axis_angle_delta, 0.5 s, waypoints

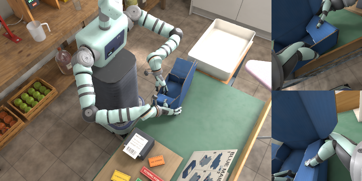R 598 -88 64, -16 88 -44, 98 7 -20, 81, tips 13 -5 103, 18 87 105, 4 90 105. L 459 -43 30, -19 -36 -91, -96 -11 24, 23, tips 17 -55 94, 18 -89 104, 3 -92 104. Base. Camera 884 -719 1175, -38 43 -82, 80 59 -6

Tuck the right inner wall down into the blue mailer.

right position: -0.1 0.0 -0.4; rotation: -0.45 -0.55 0.70 0.6; gripper: 7.8; thumb: -0.9 0.0 -0.1; index: 0.0 -0.7 0.1; middle: 0.0 0.0 0.0
left position: 0.1 0.0 -0.4; rotation: -0.13 0.99 0.05 1.1; gripper: 2.0; thumb: 0.1 -0.5 -0.3; index: 0.0 0.0 0.0; middle: -0.2 -0.3 0.0
base: 0.0 0.0 0.0
